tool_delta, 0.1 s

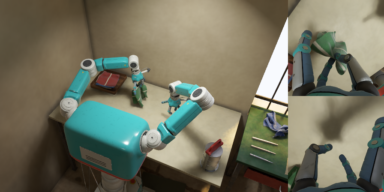R 194 1331 1185, 0 100 -1, -71 -1 -70, 27, tips 0 -21 123, 97 0 108, 0 20 123, -96 0 109. L -30 1290 1381, 18 98 -3, 90 -17 -41, 0, tips 0 3 123, 75 0 122, 0 -11 122, -75 0 122. Base. Camera 1460, 0 71 71, 100 0 0

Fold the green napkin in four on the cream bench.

R500500500500500500501t500500500i500500500m500500500r500500500 L488518502500498500500t500490494i499500500m500514492r500500500 B500500500
